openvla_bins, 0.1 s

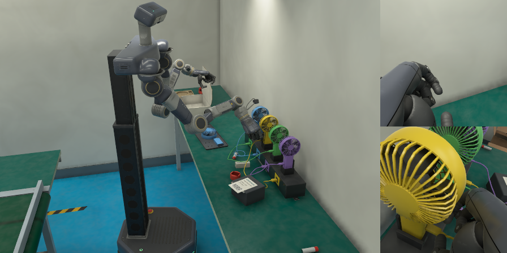R 380 70 1958, 43 77 47, 26 39 -88, 9, tips 18 30 107, 18 64 107, 6 45 63, -10 43 56, -22 41 51. L 124 -254 2264, 46 86 21, -87 49 -10, 17, tips 17 -25 106, 17 -70 108, 6 -44 74, -10 -41 66, -21 -39 60. Base. Camera 1051, -4 -90 -43

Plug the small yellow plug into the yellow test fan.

123 125 125 128 128 128 36 128 128 128 128 128 128 128 128 129 128 127 131 128 127 131 128 128 128 128 128 128 45 128 128 128 128 128 128 128 128 128 128 128 128 128 128 128 128 128 128
